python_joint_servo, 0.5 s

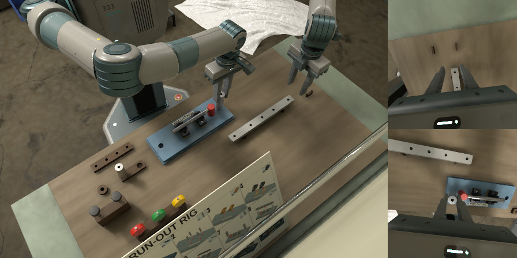R joints 106 -12 -103 98 -76 77 -83, 421 179 102, 2 -9 -100, 15 -98 9, 26. L joints 81 73 -79 115 89 -93 -39, 505 440 91, 0 0 -100, 99 15 0, 48. Torso joints 637. Base. Camera 959 -161 977, -46 20 -87, 45 89 -4
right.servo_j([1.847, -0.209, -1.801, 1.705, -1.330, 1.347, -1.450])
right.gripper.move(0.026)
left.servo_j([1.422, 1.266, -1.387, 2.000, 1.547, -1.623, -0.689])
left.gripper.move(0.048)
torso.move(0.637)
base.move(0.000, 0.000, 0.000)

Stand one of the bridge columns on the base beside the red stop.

right.servo_j([1.843, -0.209, -1.805, 1.708, -1.334, 1.342, -1.440])
right.gripper.move(0.016)
left.servo_j([1.422, 1.266, -1.387, 2.001, 1.547, -1.623, -0.689])
